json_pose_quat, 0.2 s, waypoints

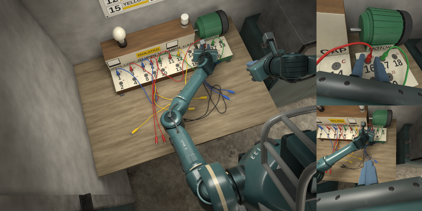R 401 -41 1260, 53 8 -84, 26 -96 7, 0. L 705 -23 932, 78 -33 -54, -38 -92 1, 24. Base. Camera 80 329 2051, 34 -3 -94, -30 -95 -8
{"right": {"position": [0.401, -0.041, 1.260], "rotation": [0.002, -0.950, -0.137, -0.281], "gripper": 0.000}, "left": {"position": [0.705, -0.023, 0.932], "rotation": [0.099, 0.861, -0.167, 0.470], "gripper": 0.024}, "base": [0.000, 0.000, 0.000]}

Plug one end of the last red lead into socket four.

{"right": {"position": [0.400, -0.041, 1.260]}, "left": {"position": [0.680, -0.013, 0.954], "rotation": [0.098, 0.866, -0.168, 0.461]}}
